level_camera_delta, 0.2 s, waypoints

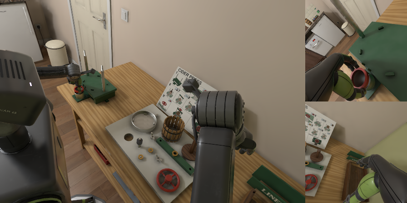R 221 392 267, 0 100 0, 90 0 43, 96, tips 15 -12 123, 21 106 124, 4 106 125, -13 107 122, -28 104 102. L -386 777 923, -1 100 -1, 42 -1 -91, 52, tips 16 -11 125, 24 -78 125, 7 -79 125, -10 -43 56, -22 -42 51. Base. Camera 856, 8 67 74, 99 -12 0

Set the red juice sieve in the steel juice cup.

R500500500 L500506500500500500485t501481498i499509499m500510498r500500500l501501501 B500500500
